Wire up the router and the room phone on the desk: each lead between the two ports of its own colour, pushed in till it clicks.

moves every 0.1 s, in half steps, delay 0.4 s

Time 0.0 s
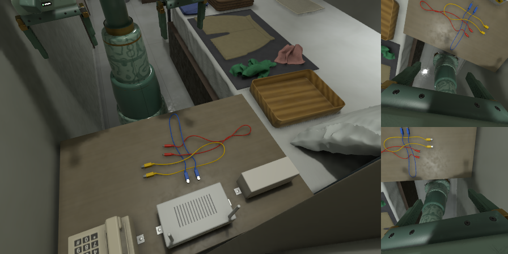C555 R425576363500600501414500449110e369533407 L496580393500600500414500449110e484532463

hold
B501502498
B505506493
B510513486
R504500499 B515519479
B520524474
B524529468
B526532464
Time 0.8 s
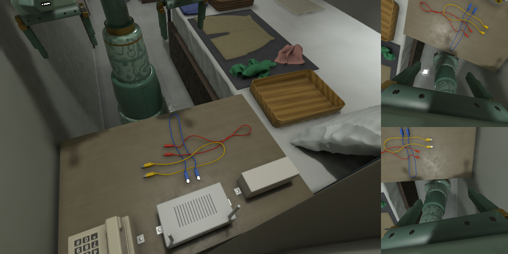C555 R425576363500600501413500450110e370533408 L497579392500600500413501450110e485532463

B528535462
B529536460
B530536460
B530536460
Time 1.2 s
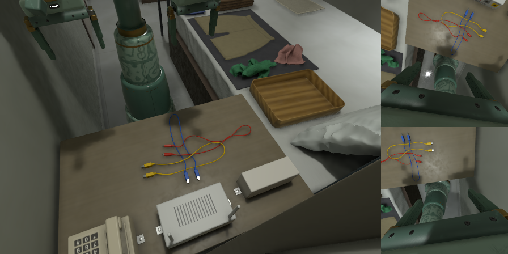C555 R430576361500600501410500457110e379533410 L504580384500600500410500457110e498531455

B527533463
B525531466
B522527471
B518522475
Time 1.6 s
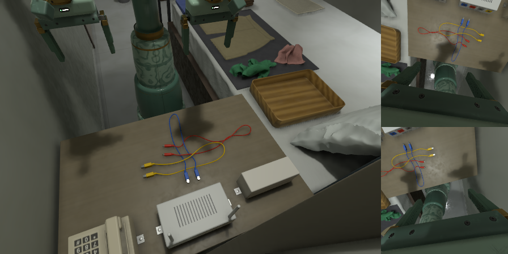C555 R439576357500600501405500470110e392533412 L515580370500600500405500470110e516531443

B513516482
B508510489
hold
hold
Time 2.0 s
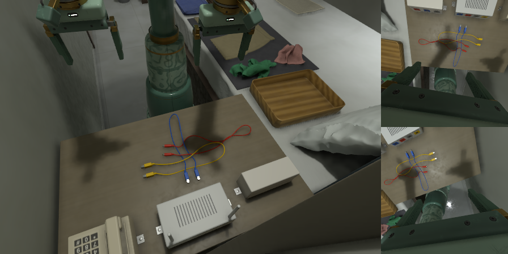C555 R445576353500600501402500479110e404533412 L522580358500600500402500479110e531531430

hold
hold
hold
hold
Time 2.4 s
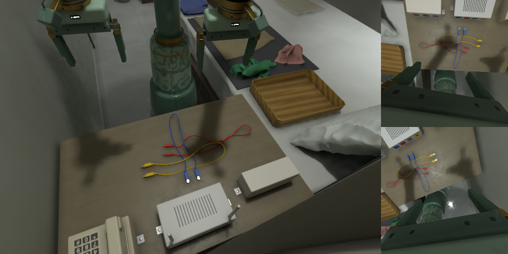C555 R446576351500600501402500482110e408533412 L523580354500600501402500482110e535531425

Le516500496
L498498501e547496489
Le568492483
Le573486478
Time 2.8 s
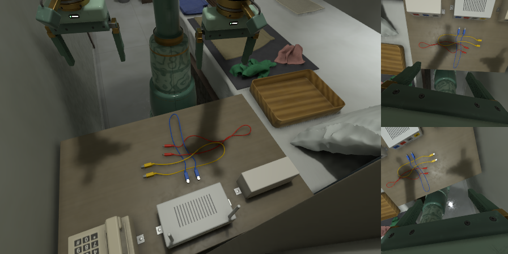C555 R446576351500600501402500482110e408533412 L523580354500600500402500482110e535531425

Le575478472
Le572472469
L499500502e567466466
Le561460464
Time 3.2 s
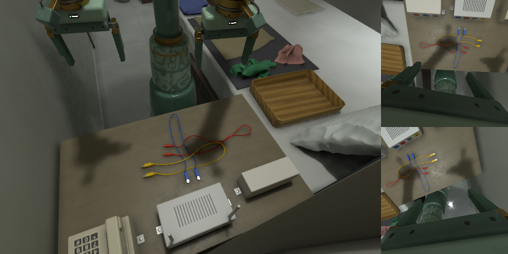C555 R445576352500600501402500482110e408533412 L522580354501600500402501482110e544531423

Le556454460
Le550452459
L502500501e538458465
Le520476481
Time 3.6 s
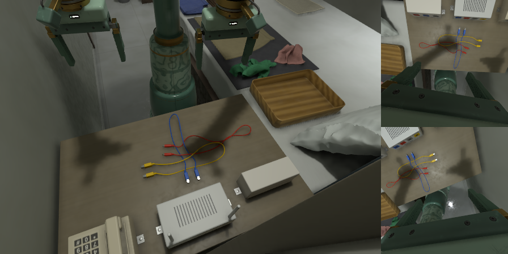C555 R446576351500600501402500482110e408533412 L523580354501600500402501482110e559525417

hold
hold
hold
hold
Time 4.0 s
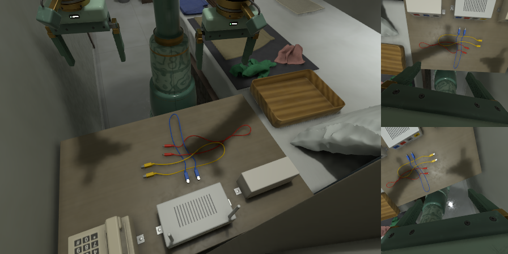C555 R446576351500600501402500482110e408533412 L523580354501600500402501482110e569515408

R500502500 L500502500
R500508500e500508500 L500508500e500508500
R499518502e500520500 L499518502e500520500
R499526502e502530501 L499526502e500530500
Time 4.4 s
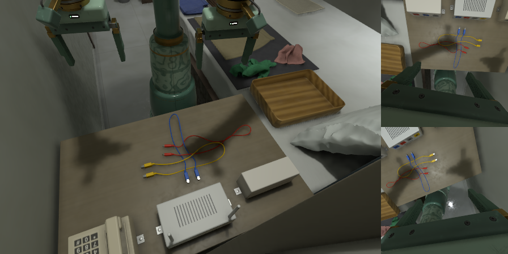C555 R445576351500600501402500482110e408533412 L523580354500600500402500482110e570514408

R500534500e502536501 L500534500e500536500
R500542500e500540500 L500542500e498540499
R500550500e498540499 L500550500e498544501
R500548500e498540499 L500546500e498542501
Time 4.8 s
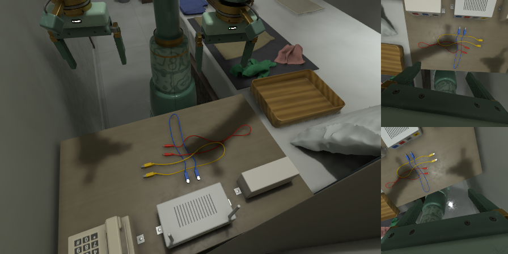C555 R446579351500600501402500482110e408535412 L523582354500600500402500482110e570517408

R499544502e500540500 L499544502e500542500
R499540502e500540500 L500540500e500540500
R500540500e500540500 L502540501e500540500
R500536500e500540500 L500536500e500540500
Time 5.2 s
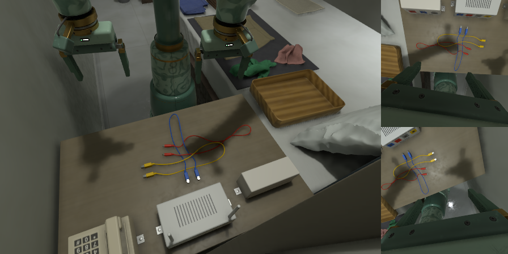C555 R446590351500600501402500482110e408544412 L523593354500600500402500482110e569525408

R500538500e500542500 L500538500e500542500
R499540502e500542500 L499540502e500542500
R499540502e502542501 L499540502e500542500
R500540500e500540500 L500540500e500540500
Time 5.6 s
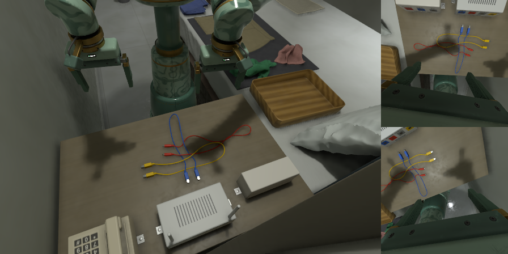C555 R446599351500600501402500482110e408553412 L523602354500600500402500482110e569534408

R500540500e500540500 L500540500e501540498
R500538500e500542500 L500538500e501540498
R499540502e502542501 L500540500e500542500
R500540500e500540500 L500540500e500540500
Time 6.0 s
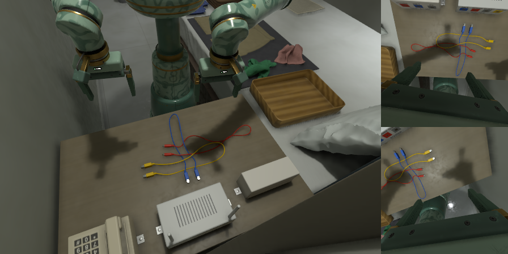C555 R445608352500600501402500482110e408562412 L523611354500600500402500482110e569544408

R500538500e500540500 L499538502e502540501
R500538500e500540500 L501538502e502540499
R501538502e500540500 L502538501e501540498
R499540502e502542501 L500538500e501542498
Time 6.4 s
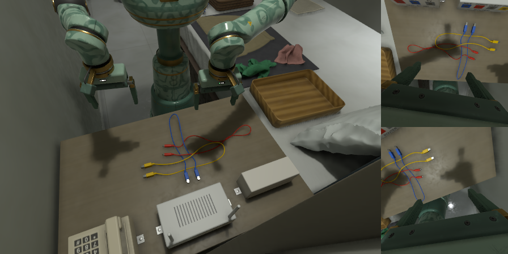C555 R445617351500600501402500482110e408571412 L523620354500600500402500482110e569553408

R500540500e502542501 L498538501e501542498
R500542500e500542500 L499542502e501542498
R500538500e500542500 L500540500e501542498
R500538500e500542500 L500540500e501542498
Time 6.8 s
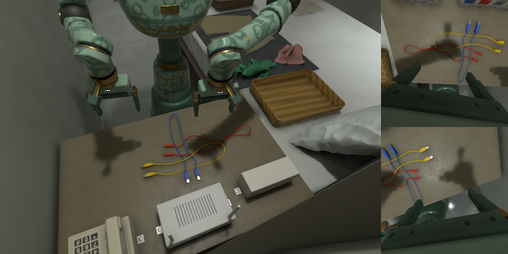C555 R446625352500600501402500482110e408580412 L523629354500600500402500482110e570562408

R499538502e502542501 L500538500e502542499
R499532502e504542501 L500532500e505540497
R500524500e504538499 L500522500e506534495
R500514500e504524499 L499514502e503522497
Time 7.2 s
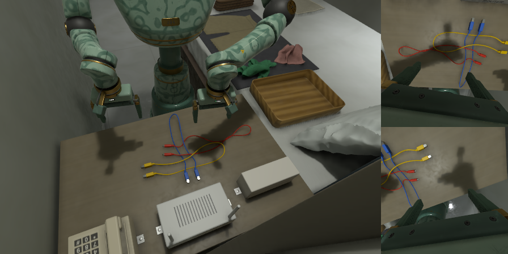C555 R445635351500600501402500482110e408589412 L523638354500600500402500482110e570571408

R502504501
hold
hold
hold
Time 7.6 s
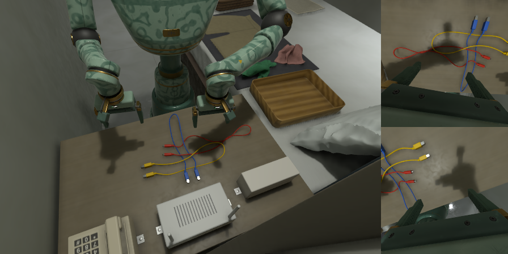C555 R445641351500600501402500482110e409598413 L523644354500600500402500482110e571580407

hold
hold
hold
Re502508501 Le502506499
hold
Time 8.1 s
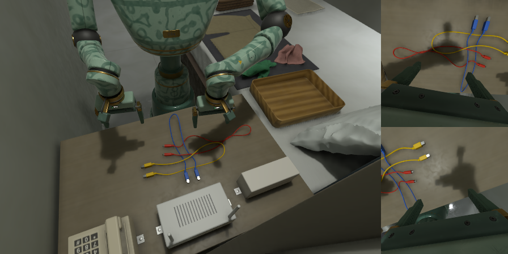C555 R446641351500600501402500482110e409599413 L523645354500600500402500482110e571580407

R500498500e506516500 L500498500e506510495
Re509520498 Le506512493
Re509524498 Le508516494
Re511524499 Le508516494
Re513528498 Le508518494
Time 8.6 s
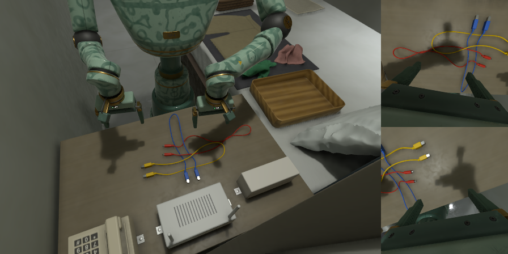C555 R446641351500600501402500482110e410600413 L523645354500600500402500482110e571581407

Re517530499 Le509520492
R499500502e520532497 Le509520490
Re509532492 Le510520488
R501498498e464522468 Le510520488
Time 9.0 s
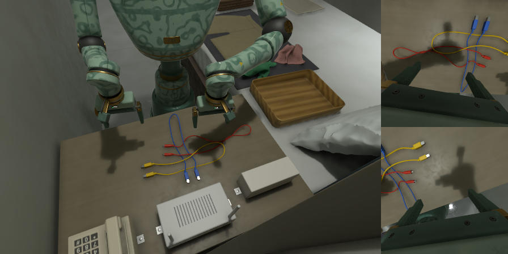C555 R446641351500600501402500482110e412605412 L523645354500600500402500482110e573584406

R501498498e428510447 Le510520488
R499500502e425504444 L500498500e510520486
Re436502448 Le510520486
Re445500448 Le509520484
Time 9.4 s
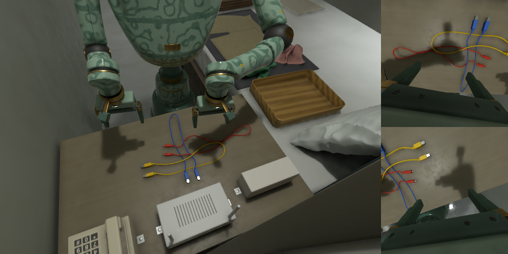C555 R446641351500600500402500482110e415612412 L523645355500600500402500482110e575589404

Re452500450 Le509520484
Re459500454 L500500500e510518482
R499500502e466500459 Le510516482
Re472500462 Le509514484
